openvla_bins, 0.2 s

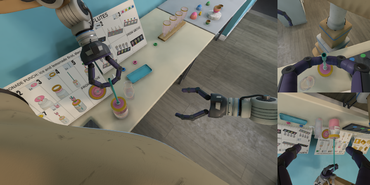R 176 39 491, -81 -5 59, -37 82 -44, 99, tips 0 -58 146, 0 57 146. L -93 -24 425, 39 85 35, -84 48 -25, 3, tips 0 11 130, 0 -8 130. Base. Camera 662, 0 -47 -88

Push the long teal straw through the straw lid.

128 128 128 128 128 128 200 128 128 128 128 128 128 128 128 129 128 128 128 0 128 128 128 128 128 128 128 128 128
